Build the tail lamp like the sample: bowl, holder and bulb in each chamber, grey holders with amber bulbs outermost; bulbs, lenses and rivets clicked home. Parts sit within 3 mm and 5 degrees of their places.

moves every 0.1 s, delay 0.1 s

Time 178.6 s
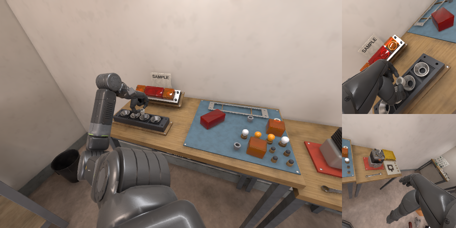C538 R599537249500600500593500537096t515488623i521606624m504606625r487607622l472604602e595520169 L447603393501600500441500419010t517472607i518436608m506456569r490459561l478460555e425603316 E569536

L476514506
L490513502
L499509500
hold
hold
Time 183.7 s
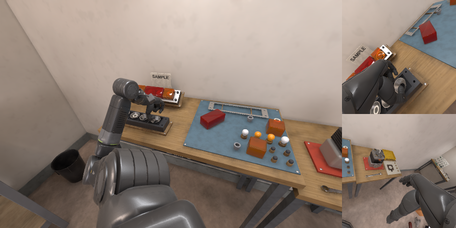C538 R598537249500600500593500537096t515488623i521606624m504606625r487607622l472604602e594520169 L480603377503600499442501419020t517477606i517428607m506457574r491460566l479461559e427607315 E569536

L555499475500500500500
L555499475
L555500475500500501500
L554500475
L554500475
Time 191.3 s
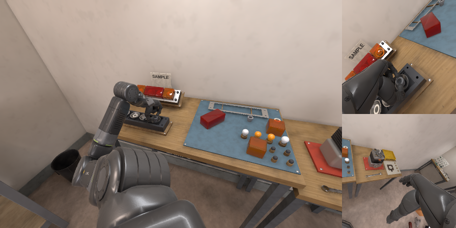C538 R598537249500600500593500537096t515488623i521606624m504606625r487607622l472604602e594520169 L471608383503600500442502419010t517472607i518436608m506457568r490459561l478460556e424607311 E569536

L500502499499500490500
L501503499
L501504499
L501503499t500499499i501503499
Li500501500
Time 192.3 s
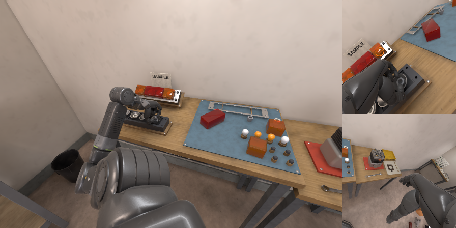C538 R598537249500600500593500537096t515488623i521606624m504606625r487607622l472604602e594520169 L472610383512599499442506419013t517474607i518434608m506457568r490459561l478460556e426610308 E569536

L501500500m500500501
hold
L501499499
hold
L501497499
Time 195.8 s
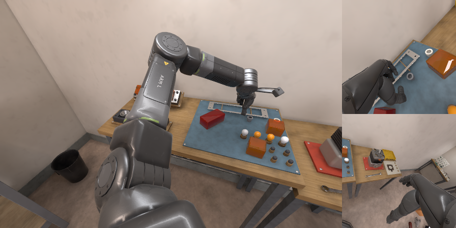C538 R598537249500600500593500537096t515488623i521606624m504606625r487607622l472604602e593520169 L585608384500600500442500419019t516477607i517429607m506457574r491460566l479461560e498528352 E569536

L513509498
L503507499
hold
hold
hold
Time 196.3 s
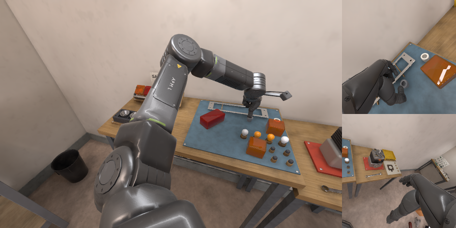C538 R598537249500600500593500537096t515488623i521606624m504606625r487607622l472604602e594520169 L589611383500600500442500419019t516477607i517429607m506457574r491460566l479461560e503529351 E569536

hold
hold
L498498498
L497498498
hold
hold
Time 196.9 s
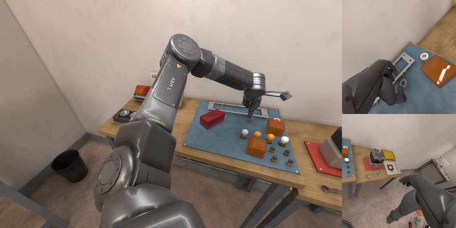C538 R598537249500600500593500537096t515488623i521606624m504606625r487607622l472604602e594520169 L589611383500600500442500419019t516477607i517429607m506457574r491460566l479461560e502529351 E569536

hold
L500506499
L500513500
L500515500
L500511499
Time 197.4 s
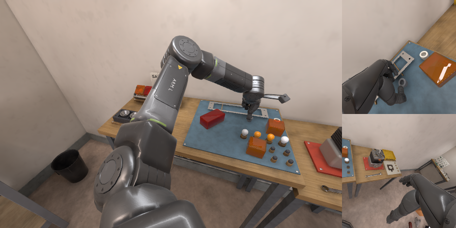C538 R598537249500600500593500537096t515488623i521606624m504606625r487607622l472604602e594520169 L589615384500600500442500419019t516477607i517429607m506457574r491460566l479461560e504531351 E569536

L499506498
L499502499
hold
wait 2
Lt501495500i500505501
hold
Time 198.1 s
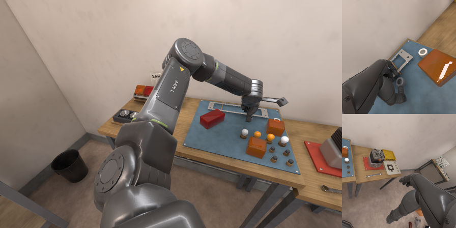C538 R598537249500600500593500537096t515488623i521606624m504606625r487607622l472604602e594520169 L589617384501600500442500419019t516477607i517429607m506457574r491460566l479461560e505532351 E569536

Li501505500
Li501506500
Lt500499500i501506500
Lt500499500i500505500
Lt500500499i500501499m500500499
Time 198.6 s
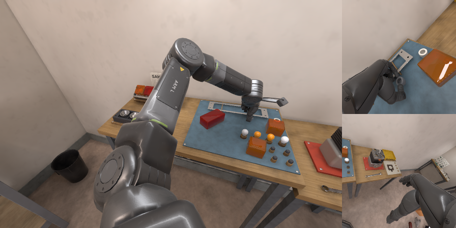C538 R598537249500600500593500537096t515488623i521606624m504606625r487607622l472604602e594520169 L589617384501600500442500419011t517473607i518437609m506457574r491460566l479461560e505532351 E569536

Lt500499498i500501498m500500497r500500498l500500498
L499493498t501496498i501503498r500500497
L499482498m500500497l500500497
L493469499t500497499m500500497r500500497
L481461501l500499498
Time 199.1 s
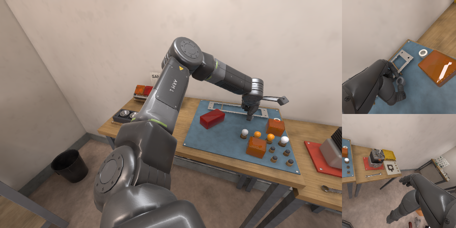C538 R598537249500600500593500537096t515488623i521606624m504606625r487607622l472604602e593520169 L588611383501600500442500419010t518472607i518436608m506457570r491460563l479460557e502529351 E569536

L466463503t499498499m500500498r499499498
L452471504
L445481505
L442487505
L444491505500500501500
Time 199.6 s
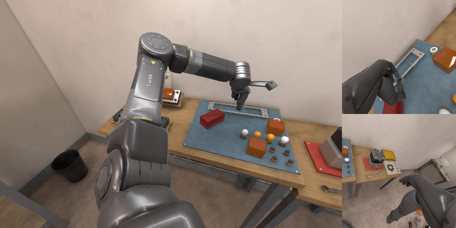C538 R598537249500600500593500537096t515488623i521606624m504606625r487607622l472604602e594520169 L569599386501600500442501419010t518472607i518436608m506457568r490459561l478459555e475530355 E569536

L447494504
L451496504
L458497502500501501500e464596498
L462498501e478598491
L460499503e486578485
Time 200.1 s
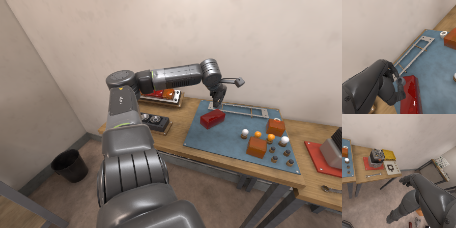C538 R598537249500600500593500537096t515488623i521606624m504606625r487607622l472604602e594520169 L546596388501600500441501419010t518472607i518436608m506457568r490459561l478459555e453567354 E569536

L453498505e486561480
L445498506e484552476
L439499506e482544474
L439500506
L439501506
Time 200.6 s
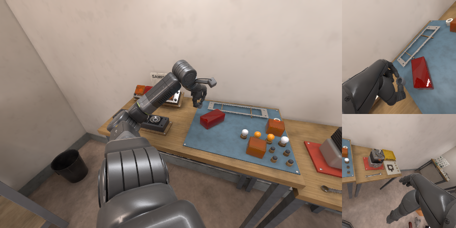C538 R598537249500600500593500537096t515488623i521606624m504606625r487607622l472604602e594520169 L518596390501600500441501419010t518472607i518436608m506457568r490459561l478459555e445592342 E569536

L440500507
L441501506
L440501506
L441502506
L441502506
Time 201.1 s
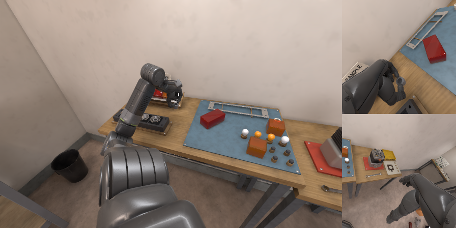C538 R598537249500600500593500537096t515488623i521606624m504606625r487607622l472604602e594520169 L491597393501600500441501419010t518472607i518436608m506457568r490459561l478459555e439603331 E569536

L442503506
L442503505e479498483
L443503505e474492483
L442503505e478492485
L443504506e486495489
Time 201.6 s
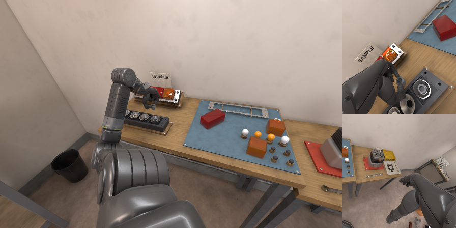C538 R598537249500600500593500537096t515488623i521606624m504606625r487607622l472604602e594520169 L463599396501600500441501419010t518472607i518436608m506457568r490459561l478459555e429602323 E569536

L444505506
L445506505
L446508505
L455511504
L467512503
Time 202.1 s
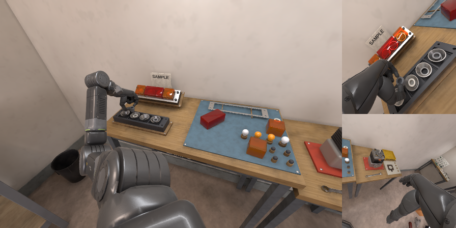C538 R599537249500600500593500537096t515488623i521606624m504606625r487607622l472604602e595520169 L435603399501600500441501419010t518472607i518436608m506457568r490459561l478459555e425600320 E569536

L483512501
L495510500
L501506500
hold
hold
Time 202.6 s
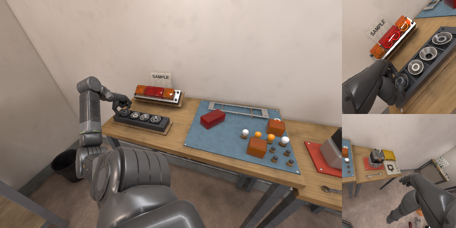C538 R599537249500600500593500537096t515488623i521606624m504606625r487607622l472604602e595520169 L428608400500600500441500419010t518472607i518436608m506457568r490459561l478459555e424600318 E569536

hold
hold
hold
L503498500
L504498500
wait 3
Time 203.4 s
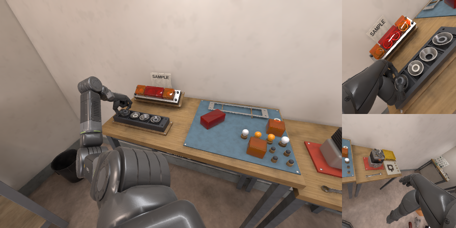C538 R599537249500600500593500537096t515488623i521606624m504606625r487607622l472604602e595520169 L429608400500600500441500419010t518472607i518436608m506457568r490459561l478459555e424600318 E569536

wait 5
L499500500497500496500
L498501500495500493500
L498502500
L500503499
L501503499
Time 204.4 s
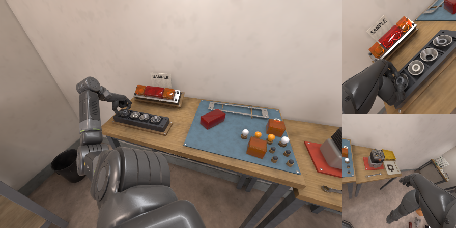C538 R599537249500600500593500537096t515488623i521606624m504606625r487607622l472604602e595520169 L428609400507600496441500419010t518472607i518436608m506457568r490459561l478459555e425599320 E569536

L501503499500500500500i500503499
Lt500499500i500501500
Lt500501500i500499500
Lt500502500
Lt500503500i500497500
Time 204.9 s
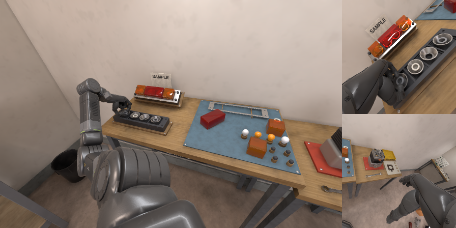C538 R599537249500600500593500537096t515488623i521606624m504606625r487607622l472604602e595520169 L428611400507600496441500419011t518472607i518436608m506457568r490459561l478459555e425600320 E569536

Lt499504500i499495500m500500502r500500502l500501501
hold
Lt499503500i499496500r500500501
Lt500502500i500499500
hold
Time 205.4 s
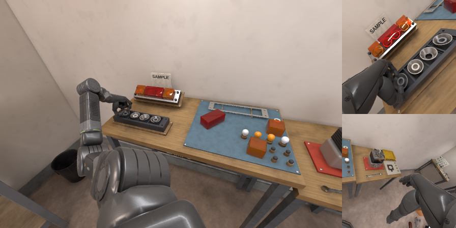C538 R599537249500600500593500537096t515488623i521606624m504606625r487607622l472604602e595520169 L428610400507600496441500419018t517477607i517430608m506457570r490459562l478460556e425600320 E569536

hold
L502497500
L501495500
Lt500499500m500500501r500500501l501500501
L501497499m500500502r500500502l501500502
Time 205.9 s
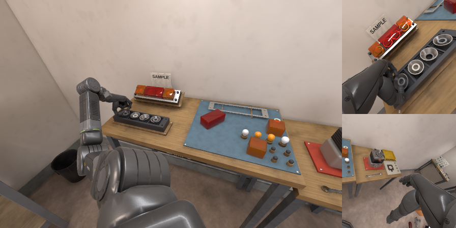C538 R599537249500600500593500537096t515488623i521606624m504606625r487607622l472604602e595520169 L428610400507600496441500419018t517477607i517431608m506457571r490459562l478460557e425599320 E569536

Lm500500503
Lt500499500r500500502l500500502
Lm500500502r500500502
L505495499
L511488498
L525484497500501500500t500502500i500498500
L542487494500504500500
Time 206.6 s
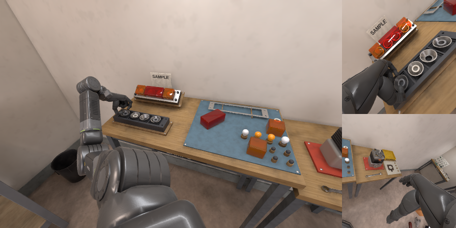C538 R599537249500600500593500537096t515488623i521606624m504606625r487607622l472604602e595520169 L430607400507600496441500419017t517476607i517431608m506457574r490459566l478461559e425599321 E569536

L555491492500507500500
L561494492501509500500
L562496492501511500500
L562497492501511500500
L561497492501511500500
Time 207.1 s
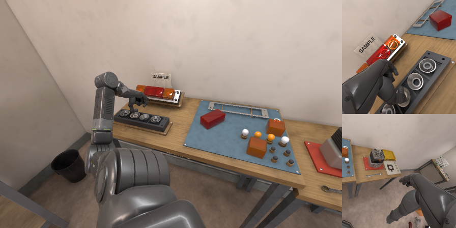C538 R599537249500600500593500537096t515488623i521606624m504606625r487607622l472604602e594520169 L457604396505600496431501428020t517477607i517429608m506457574r490459566l478461559e431603323 E569536

L561497491501511500500
L561497491500511500500
L561498491500511500500
L561498492501511499500
L561499491501511499500
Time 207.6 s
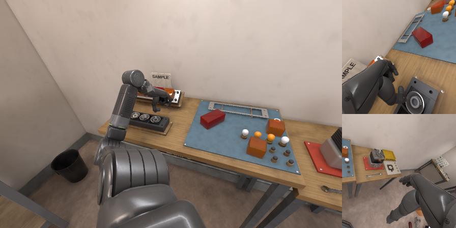C538 R599537249500600500593500537096t515488623i521606624m504606625r487607622l472604602e594520169 L487603392504600496418501442020t517478607i517429608m506457574r490459566l478461559e437602330 E569536

L561498491501511500500
L561498491501511500500e513484521
L560499492501510500500
L560500492501510499500
L561499492501511499500
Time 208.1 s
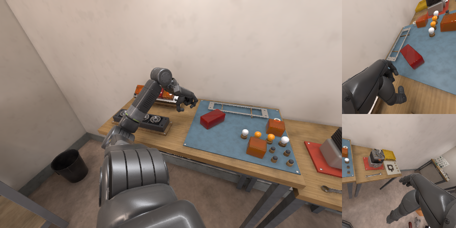C538 R599537249500600500593500537096t515488623i521606624m504606625r487607622l472604602e594520169 L520603388502600497408501460020t517478607i517429608m506457574r490459566l478461559e444594341 E569536

L561499492501511499500
L554499493501510499500
L545499494501508499500e516465520
L537499494501506499500e511459517
L534499495500506499500
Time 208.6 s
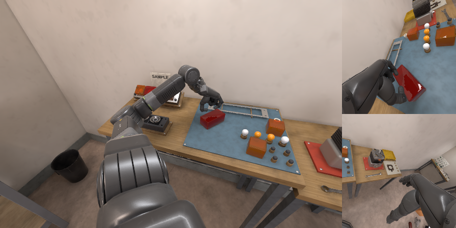C538 R598537249500600500593500537096t515488623i521606624m504606625r487607622l472604602e594520169 L543603385501600497403501475020t517478607i517429608m506457574r490459566l478461559e452577352 E569536

L528499496500505499500e514464512
L521498499501503499500
L519498498501503499500
L519499498500503499500
L519500497500503500500
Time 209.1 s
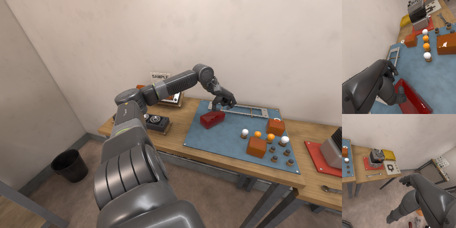C538 R598537249500600500593500537096t515488623i521606624m504606625r487607622l472604602e594520169 L556604384501600498402501482020t517478607i517429608m506457574r490459566l478461559e461572356 E569536

L519499497501503500500
L528499495501505500500
L542500493501508500500
L555501491501510500500
L560501491501511500500
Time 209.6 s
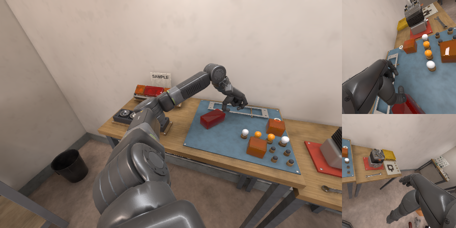C538 R598537249500600500593500537096t515488623i521606624m504606625r487607622l472604602e594520169 L571604382501600498400501491020t517478607i517429608m506457574r490459566l478461559e483582355 E569536

L561501491501511500500
L560500490502511500500
L559501490502511500500
L559503491501511499500
L554505492501509499500
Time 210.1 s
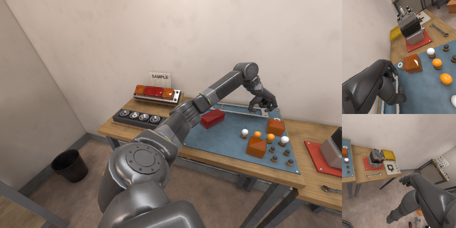C538 R598537249500600500593500537096t515488623i521606624m504606625r487607622l472604602e594520169 L601606378500600499401500511020t517478607i517429608m506457574r490459566l478461559e516578347 E569536

L545506493502507499500
L529507495502505499500
L513509498
L502508500
L498504500500500500500
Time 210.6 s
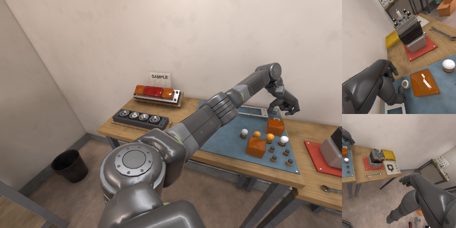C538 R598537249500600500593500537096t515488623i521606624m504606625r487607622l472604602e593520169 L617610376500600500402500521020t517478607i517429608m506457574r490459566l478461559e532569339 E569536

hold
hold
L500499498
hold
hold
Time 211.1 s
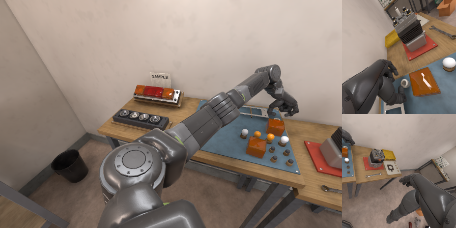C538 R598537249500600500593500537096t515488623i521606624m504606625r487607622l472604602e593520169 L617611376500600500402500521020t517478607i517429608m506457574r490459566l478461559e533569338 E569536

hold
hold
L498498498
L496498498
hold
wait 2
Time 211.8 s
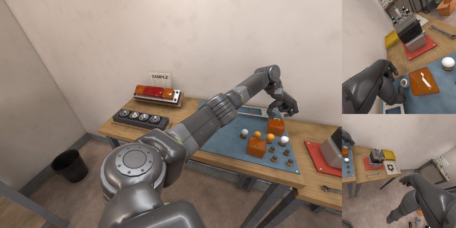C538 R598537249500600500593500537096t515488623i521606624m504606625r487607622l472604602e593520169 L616611376500600500402500521020t517478607i517429608m506457574r490459566l478461559e531570339 E569536

L499499498
L499505498
L499512499
L499514499
L499511498
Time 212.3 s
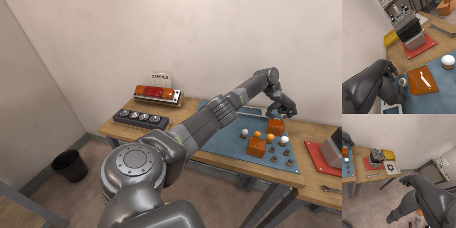C538 R598537249500600500593500537096t515488623i521606624m504606625r487607622l472604602e593520169 L616615376500600500402500521020t517478607i517429608m506457574r490459566l478461559e531572339 E569536

L499507498
hold
hold
hold
Lt500495500i500505500
hold
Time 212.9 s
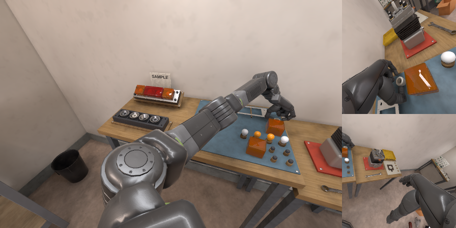C538 R598537249500600500593500537096t515488623i521606624m504606625r487607622l472604602e593520169 L616617376500600500402500521016t517475607i517431608m506457574r490459566l478461559e531573338 E569536

Li500506500
Li501506500
Lt501499500i501506500
Lt501498500i501506500
Lt500500499i500501499
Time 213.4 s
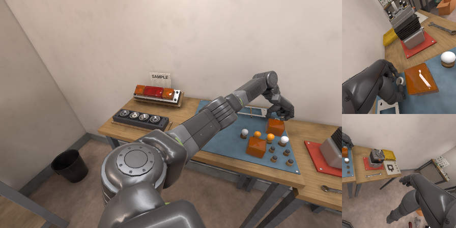C538 R598537249500600500593500537096t515488623i521606624m504606625r487607622l472604602e593520169 L616617376500600500402500521011t518473607i518438609m506457574r490459566l478461559e531573338 E569536

Lt500499498i500501498m500500497r500500498l501500498
L499494498t500496498i500504498r500500497
L499482498m500500497l501500497
L493469499m500500497r500500497
L481461500500498500500i501505498l500499498
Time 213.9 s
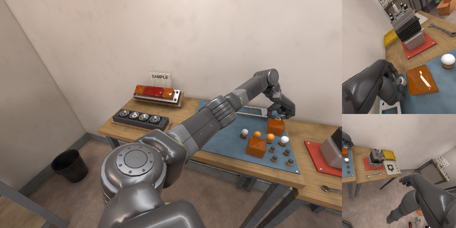C538 R598537249500600500593500537096t515488623i521606624m504606625r487607622l472604602e593520169 L616611376500600500402500521010t518472607i518437609m506457570r490460563l479460556e530572340 E569536

L465463502500495500500r500499498
L453472504500492500500
L445482504500489500500e441519526
L442488503499488500500
L442490503499488500500
